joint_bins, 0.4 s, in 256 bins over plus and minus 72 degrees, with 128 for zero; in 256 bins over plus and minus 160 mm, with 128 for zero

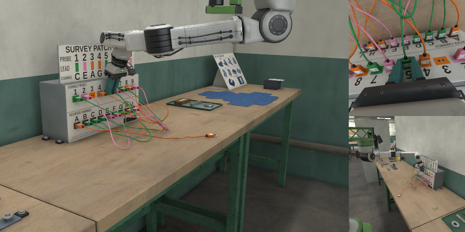R joints -42 81 87 68 -71 -70 -29, 993 50 187, 37 0 -93, -2 100 0, 24. Torso joints 531. Base. Camera -16 1195 449, 50 -83 -24, -86 -52 2

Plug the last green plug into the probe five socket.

127 128 129 129 128 128 127 105 128 128 128 128
